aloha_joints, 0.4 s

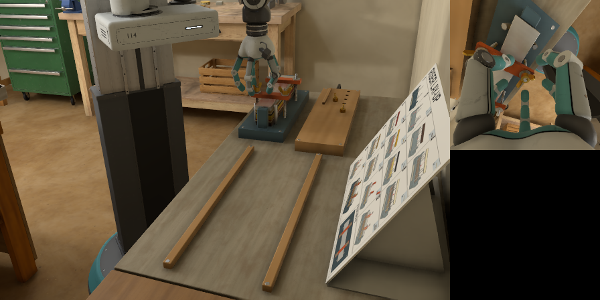R joints -48 24 136 -1 21 -153, 299 267 91, 0 -1 -100, -93 -37 0, 69, tips 0 -42 147, 41 -13 146, 25 35 147, -25 35 146, -41 -13 147. Torso joints 815. Camera 1382 -328 491, -82 37 -44, 43 90 -5
[-0.842, 0.418, 2.366, -0.013, 0.359, -2.664, 0.44, 0.000, -0.042, 0.147, 0.041, -0.013, 0.146, 0.025, 0.035, 0.147, -0.025, 0.035, 0.146, -0.041, -0.013, 0.147, 0.815]

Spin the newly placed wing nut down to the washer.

[-0.844, 0.413, 2.371, -0.013, 0.360, -2.662, 0.44, 0.000, -0.043, 0.147, 0.041, -0.014, 0.147, 0.025, 0.035, 0.147, -0.026, 0.035, 0.147, -0.041, -0.013, 0.146, 0.815]
